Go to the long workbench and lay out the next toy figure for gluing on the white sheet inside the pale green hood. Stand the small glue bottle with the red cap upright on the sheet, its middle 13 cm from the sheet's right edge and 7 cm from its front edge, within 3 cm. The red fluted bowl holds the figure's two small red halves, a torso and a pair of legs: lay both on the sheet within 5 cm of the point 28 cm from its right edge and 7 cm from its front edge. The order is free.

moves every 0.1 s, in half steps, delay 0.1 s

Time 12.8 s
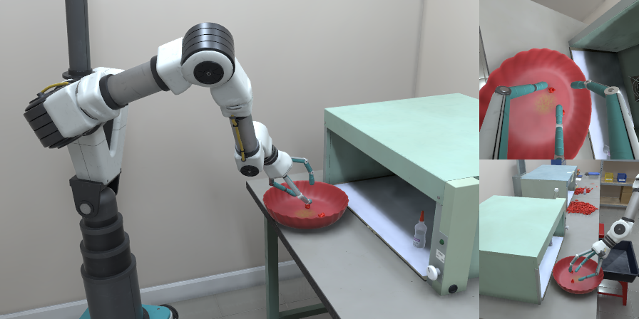C522 R542654571553574541582467454057t500465699i530518699m470518699e483535482

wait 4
R501512504500502500500t500505500i497498500m504498500
R504524507502504500500
R510542511501506502500t500505500i496498500m504498500
R512550511t500505500i496498500m504498500
R512548511502504500500t500505500m504498500
R508540510t500505500i497498500m504498500
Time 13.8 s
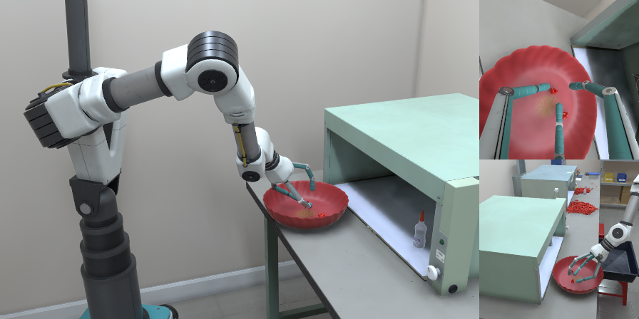C522 R544660572553574540582468452046t500472699i526515699m475515699e485540484

R504524507t500505500i497498500m504498500
R501512504500500500500t500505500i497498500m503497500
R500510502t500504501i497498501m502497501
Rt500504501i497498501m502497501
R500510502t500504500i496498500m502497500
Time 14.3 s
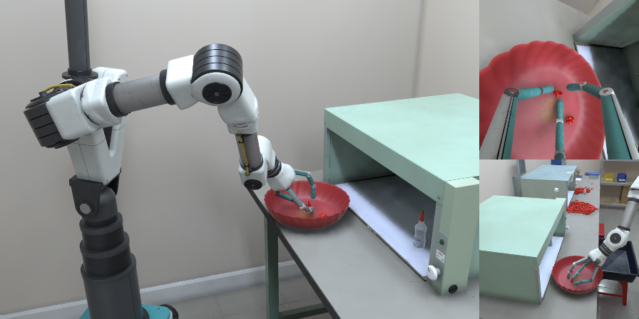C522 R545665573554574541581468451029t500482699i521512700m483512699e487545484

Rt500504500i495497499m502496500
Rt500504501i495497500m502496501
R498506500t500503501i496498500
Rt500503501i496498500m501496501
Rt500504500i496498500m502496500
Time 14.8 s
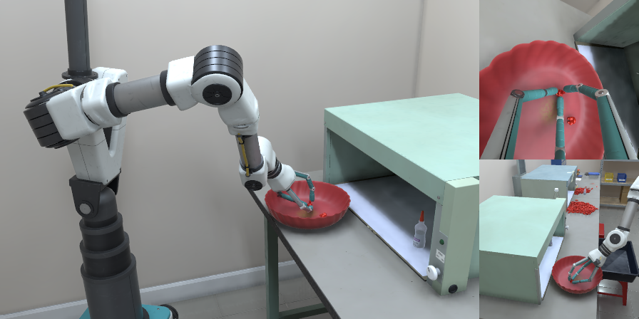C522 R545665574553574541581468451014t500490699i515508699m489509699e487546484

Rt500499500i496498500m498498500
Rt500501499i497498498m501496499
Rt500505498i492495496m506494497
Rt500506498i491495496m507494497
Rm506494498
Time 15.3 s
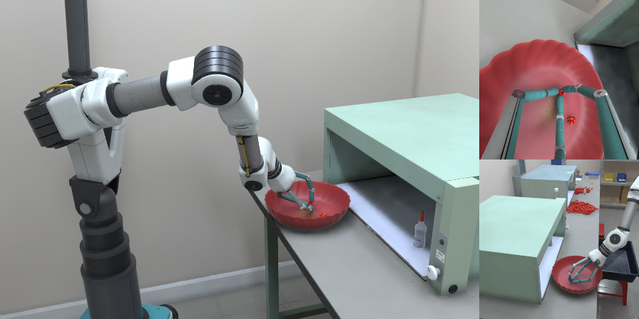C522 R545666573554574541581468451009t500493698i513507699m491508698e487546484

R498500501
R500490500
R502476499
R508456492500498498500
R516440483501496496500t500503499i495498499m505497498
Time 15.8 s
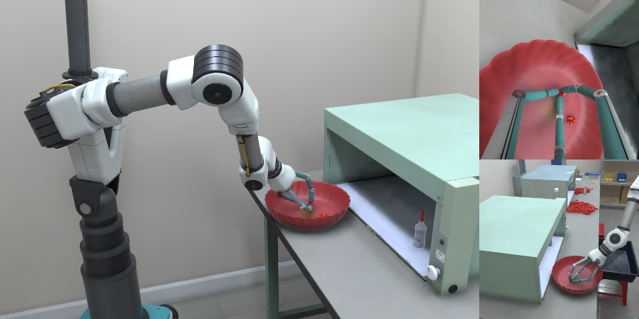C522 R546664573553574541581469451009t500493698i512507699m490507699e486543484

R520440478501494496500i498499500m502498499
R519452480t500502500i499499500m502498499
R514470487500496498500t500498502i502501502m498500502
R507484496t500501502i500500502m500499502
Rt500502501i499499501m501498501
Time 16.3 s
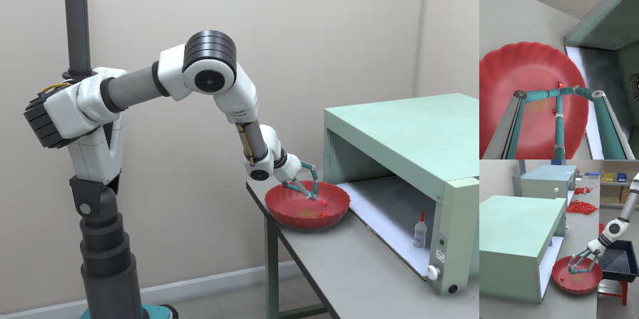C522 R549655570554573543582467453002t500495698i508505698m493505698e483538480

Rt500503500i496498500m504498500
Ri496498500m505497500
R501498504500498502500t500494500i501501500m498501500
R511498507500490510500t500489499i507504499m492504499
R522498512499482520500t500485500i512506500m488507499
R529498515499474529500t500484500i514508500m485508500
